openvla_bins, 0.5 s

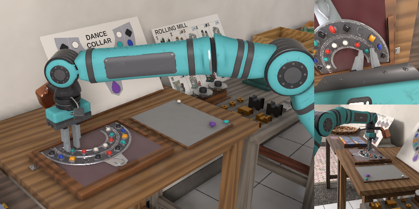R -234 111 1122, -1 90 43, -73 29 -62, 19. Camera 1450, 1 -90 -43

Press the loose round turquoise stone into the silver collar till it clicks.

128 127 127 128 128 128 1
